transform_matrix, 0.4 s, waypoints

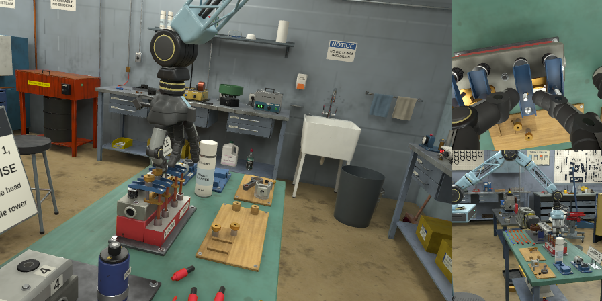R 814 5 149, 2 -5 -100, 2 -100 5, 16, tips 0 -22 175, 30 95 176, 0 18 178, -30 95 176. Camera 392 674 415, 36 -89 -27, -91 -40 12
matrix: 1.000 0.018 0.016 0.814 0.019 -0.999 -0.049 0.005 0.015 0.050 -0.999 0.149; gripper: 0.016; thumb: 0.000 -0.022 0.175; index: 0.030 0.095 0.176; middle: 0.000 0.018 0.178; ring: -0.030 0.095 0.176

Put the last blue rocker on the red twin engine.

matrix: 1.000 0.018 0.017 0.813 0.019 -0.999 -0.049 0.005 0.016 0.050 -0.999 0.148; gripper: 0.019; thumb: 0.000 -0.023 0.175; middle: 0.000 0.019 0.177
